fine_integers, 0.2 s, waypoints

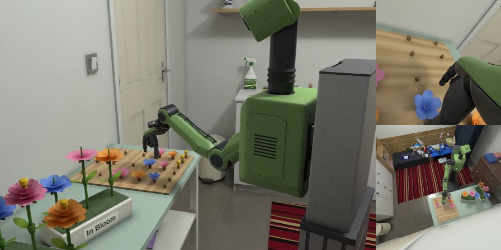R 705 -231 84, 3 8 -100, 95 -32 0, 51, tips 15 1 124, 15 92 125, 7 43 74, -10 41 66. Base. Camera -216 790 643, 55 -78 -30, -82 -57 -1
70500,-23128,8443,-25128,-18037,-1025,5144,1461,132,12445,1471,9210,12531,657,4343,7434,-1003,4056,6572,0,0,0

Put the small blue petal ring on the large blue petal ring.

70960,-22724,6725,-25234,-17841,-1067,5162,1464,128,12445,1474,9228,12529,659,4343,7444,-1002,4074,6558,47,0,-4
